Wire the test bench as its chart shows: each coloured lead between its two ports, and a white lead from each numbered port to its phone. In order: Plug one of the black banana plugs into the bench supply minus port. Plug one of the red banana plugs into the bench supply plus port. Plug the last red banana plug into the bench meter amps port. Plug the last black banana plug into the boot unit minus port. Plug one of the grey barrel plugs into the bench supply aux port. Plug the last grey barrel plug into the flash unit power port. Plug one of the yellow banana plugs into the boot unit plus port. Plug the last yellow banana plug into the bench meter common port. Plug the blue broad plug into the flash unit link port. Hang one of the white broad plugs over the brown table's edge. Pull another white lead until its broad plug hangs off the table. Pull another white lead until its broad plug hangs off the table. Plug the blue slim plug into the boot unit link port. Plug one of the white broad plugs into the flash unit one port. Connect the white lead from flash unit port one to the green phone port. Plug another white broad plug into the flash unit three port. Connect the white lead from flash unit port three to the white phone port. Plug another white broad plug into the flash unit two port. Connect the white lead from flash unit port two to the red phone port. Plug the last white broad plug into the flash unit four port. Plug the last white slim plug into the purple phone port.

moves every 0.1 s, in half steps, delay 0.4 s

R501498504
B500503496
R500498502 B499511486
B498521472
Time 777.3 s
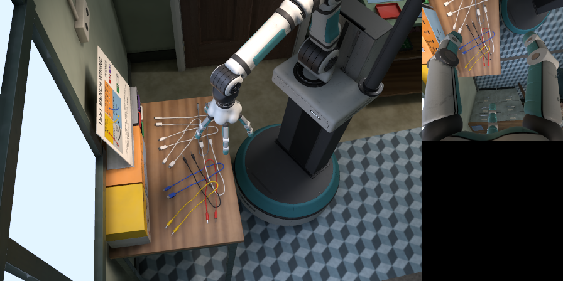C560 R513789434500600500561500421158t500410647i585472647m553573647r447573647l415472647e588697498

B498531459
B499540448
B499547438
B498552431
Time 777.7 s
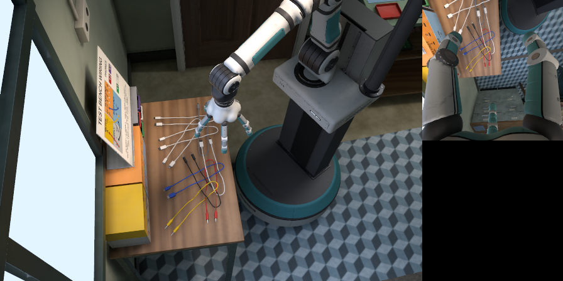C560 R512789436500600500559500419158t500410647i585472647m553573647r447573647l415472647e589697497

B498555427
B499556427
B499554429
R500500502 B499551433
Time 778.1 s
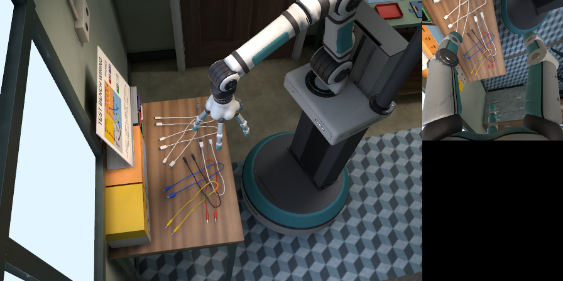C560 R512789439500600500542500409158t500410647i585472647m553573647r447573647l415472647e598697484

B499545440
B498537450
B498528462
B499519475
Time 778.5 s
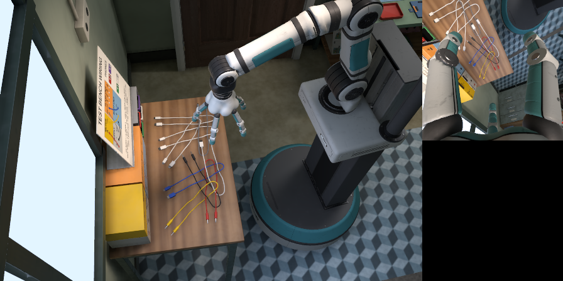C560 R511789443500600500524500403158t500410647i585472647m553573647r447573647l415472647e604697473

B500508489
hold
hold
hold
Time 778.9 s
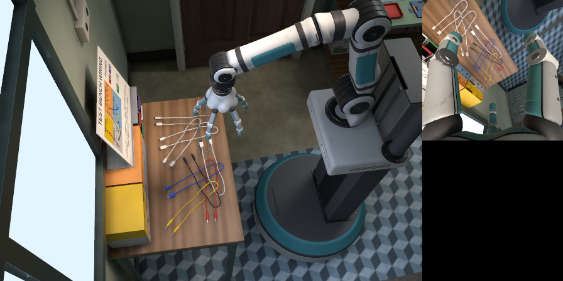C560 R511789446500600500510500401158t500410647i585472647m553573647r447573647l415472647e608697462

hold
hold
hold
hold
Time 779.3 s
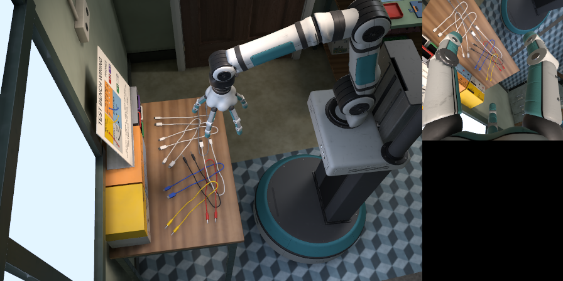C560 R511789447500600500509500400158t500410647i585472647m553573647r447573647l415472647e608697460

hold
R502490502e500492500
R502478502e500480500
R502464502e500466500
R504452502e502458500
R504444502e504456500
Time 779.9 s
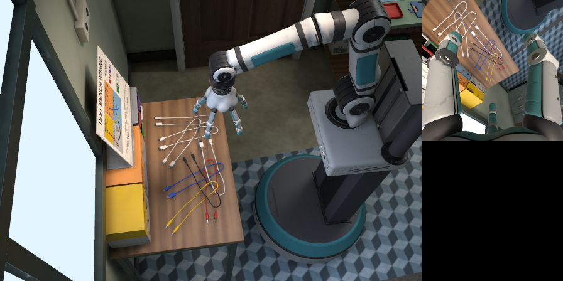C560 R511789447500600500509500400158t500410647i585472647m553573647r447573647l415472647e608697460

R502452502e502458500
R502458502e500460500
R502460502e500460500
R502460502e500460500
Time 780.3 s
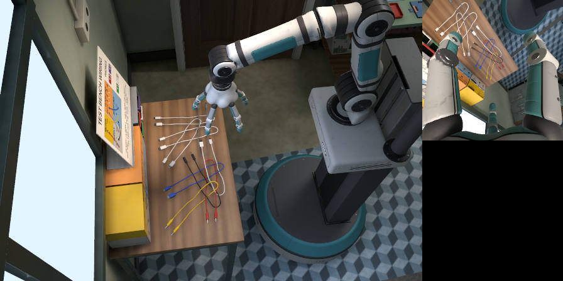C560 R511780447500600500509500400158t500410647i585472647m553573647r447573647l415472647e608688460

R502460502e500460500
R504460502e500460500
R504466502e498460500
R502480502e496468500
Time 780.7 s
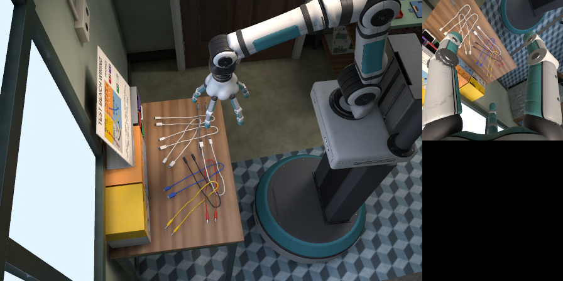C560 R511772447500600500509500400158t500410647i585472647m553573647r447573647l415472647e608682460

hold
hold
hold
hold
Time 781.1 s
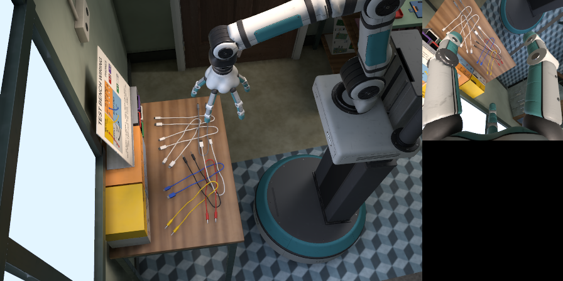C560 R511764447500600500509500400158t500410647i585472647m553573647r447573647l415472647e608673460

hold
R501500504499510506500
R498506504499526512500
R493516505494548519500
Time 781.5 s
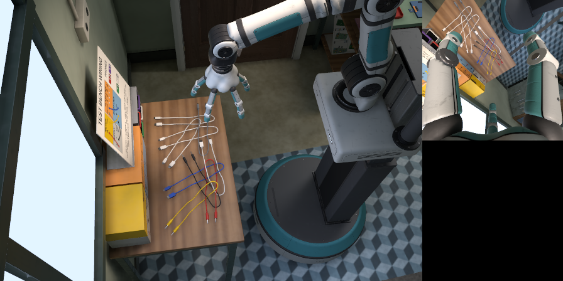C560 R511763446500600500509500400158t500410647i585472647m553573647r447573647l415472647e608671460

R489526505489566527500
R487530506484580532500
R487534506478586534500
R487534504470586533500
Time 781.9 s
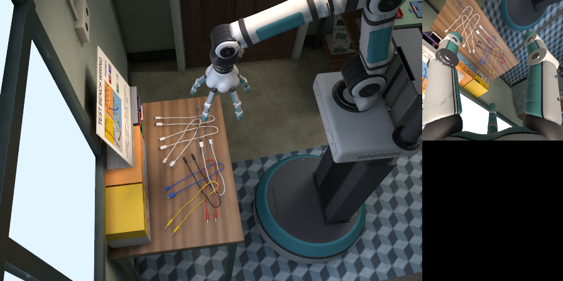C560 R510765447494600500496499400158t500410647i585472647m553573647r447573647l415472647e611670461

R485534504466584532500
R483534506460582529500
R483534504456580527500
R485532504455574525500
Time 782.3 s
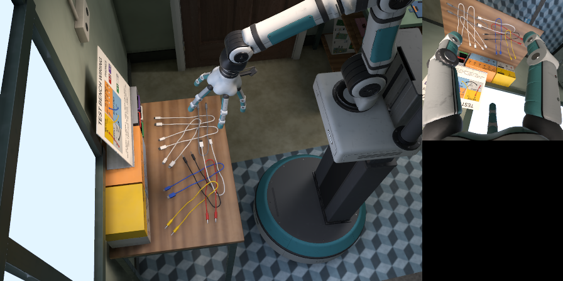C560 R507771447473596497448483417158t500410647i586472647m553573647r447573647l414472647e616670461

R487532504453566522500
R489530507455558519500
R491524505462546515500
R494520503466538512500
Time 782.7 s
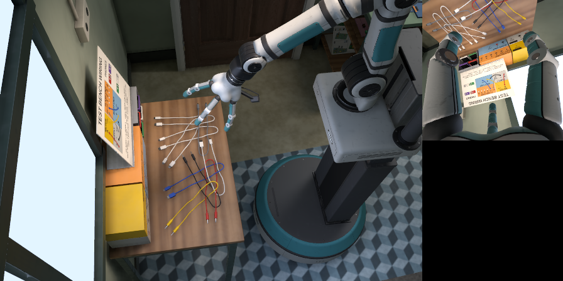C560 R501779448448585494417448479158t500410647i586472647m553573647r447573647l414472647e618670462

R496520503469534510500
R498522504467534510500
R496524503460536511500
R495528505456540513500
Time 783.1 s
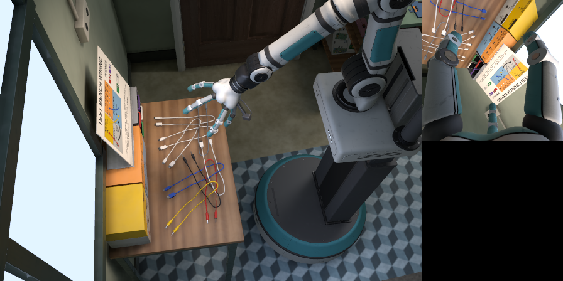C560 R499785448436576493425439525158t500410647i586472647m553573647r447573647l414472647e615670462

R495530505452542512500
R497536508442546513500
R497544508432550514500
R501550508424552513500
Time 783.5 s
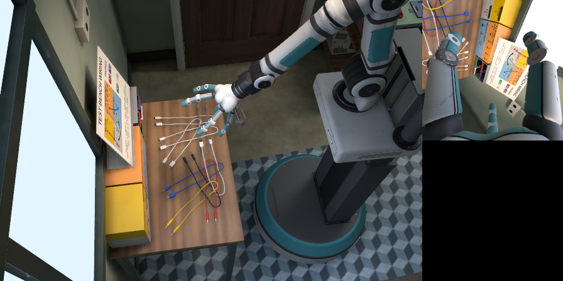C560 R497790449427568492444448564158t500410647i586472647m553573647r447573647l414472647e608671461

R503554508420554514500
R505556509416552514500
R505556509414548513500
R505552511416542514500
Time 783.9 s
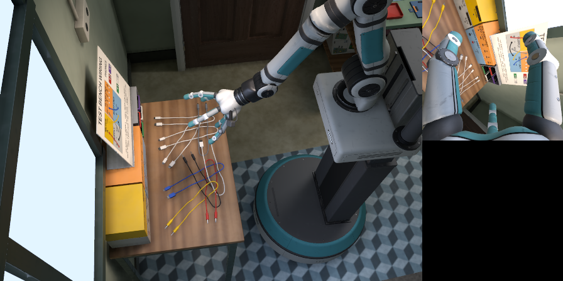C560 R496799450419557491477483596158t500410647i586472647m553573647r447573647l414472647e594675460

R505548511422534512500
R505536507440524511500
R505522505463516507500
R504510502481508504500
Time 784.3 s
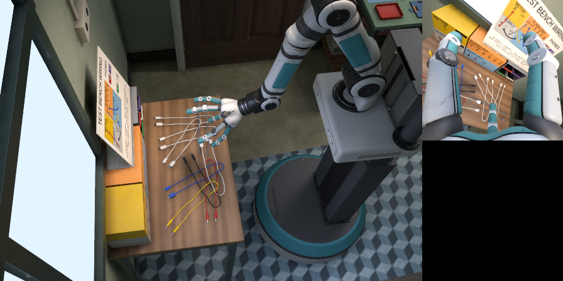C560 R496811451411544491513544589158t500410647i586472647m553573647r447573647l414472647e573686459

hold
hold
hold
hold
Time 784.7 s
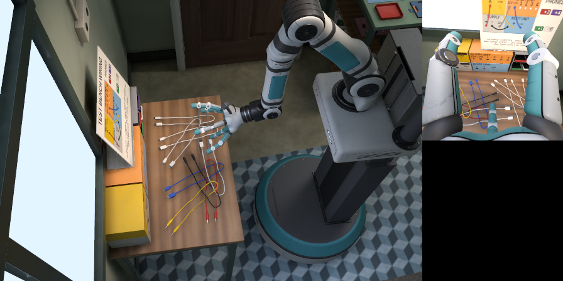C560 R496817452407535491522574564158t500410647i586472647m553573647r447573647l414472647e564694459

hold
R504496502
hold
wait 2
Ri501500500l499500500
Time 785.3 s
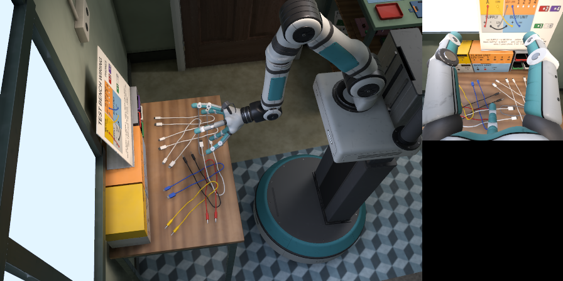C560 R496818452407534491522576561158t500410647i586472647m553573647r447573647l414472647e563695459

Ri507498497l493498497
R502498502i513496493l487496493
Ri523493485l477492485
Ri519494487l481494487
Ri515495489l485495489
Rl492498494
Ri504498497
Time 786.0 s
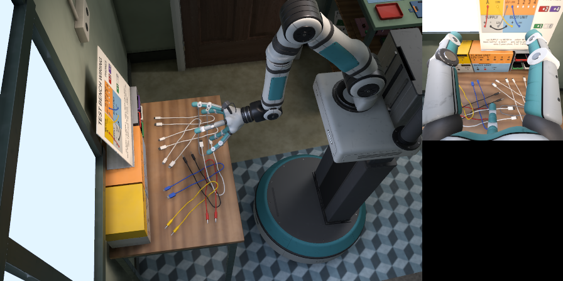C560 R496818453407534491522576561158t500410647i594470643m553573647r447573647l406470643e563695459

hold
R502500502504498499500t500503500m498498500r502498500
R498504504513496496500t500506500m496495500r504495500
R494512503527490491500t500509500i501500499m495493500r505493500l499499499
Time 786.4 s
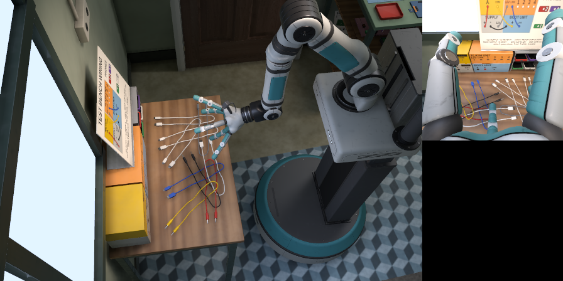C560 R496818453407534491522576561158t500410647i612464630m553573647r447573647l387464629e563695459

R490522503548478486500t500510500m494492500r506492500
R485530504567468480500t500510500m494491500r506491500
R481536506576460475500t500507500m494491500r506491500
R479538505578454473500t500505500m494491500r506491500
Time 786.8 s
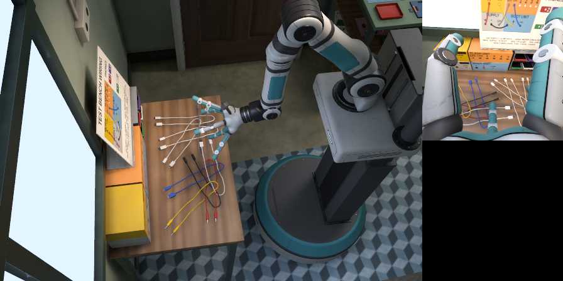C560 R496819453408537491522571567155t500414647i611464631m550569647r450569647l388464630e563694459

R479538505576448471500t500505500m494491500r506491500
R479538505574444471500t500506500m493491500r507491500
R477538505570438470500t500507500m493491500r507491500
R479538503564436470500t500508500m493491500r507491500
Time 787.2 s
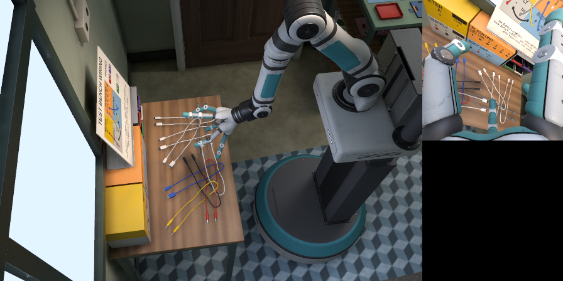C560 R491828453418557492503518598128t500426647i611464631m542557647r458557647l387463629e565693460

R481536504556436471500t500508500m493491500r507491500
R481534504550436470500t500508500m493491500r507491500
R479536505544432471500t500508500m493490499r507490499
R479536503540430471500t500508499m493490494r507490494
